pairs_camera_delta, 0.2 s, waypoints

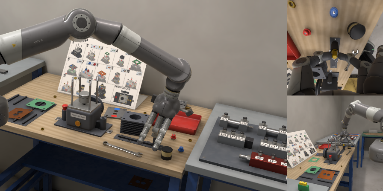R 54 150 1600, -28 86 43, -34 33 -88, 15, tips 0 -21 158, 30 124 157, 0 17 160, -30 124 157. Base. Camera 1596, 9 -92 -39

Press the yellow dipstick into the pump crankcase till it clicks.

grip=-4 thumb thumb_x=+0 thumb_y=+1 thumb_z=-1 index index_x=+0 index_y=-1 index_z=+1 middle middle_x=+0 middle_y=-4 middle_z=-1 ring ring_x=+0 ring_y=+0 ring_z=+0
